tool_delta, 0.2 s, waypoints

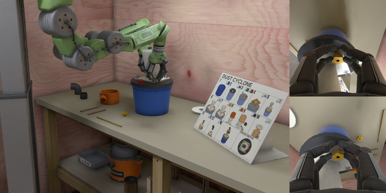R 55 386 1762, -9 98 18, -88 0 -47, 4, tips 18 -12 143, 18 8 142, -18 21 146, -18 -20 146. L 24 387 1945, 11 98 -18, 87 -1 50, 8, tips 18 13 143, 18 -10 142, -18 -20 145, -18 22 146. Base. Camera 594, 0 27 96, 100 0 0

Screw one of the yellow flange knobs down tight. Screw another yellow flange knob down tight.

R499507500510499545496t500512494i500483491m500469485r500531484 L498507501510500547492t500484492i500523487m500534482r500465482 B500500500
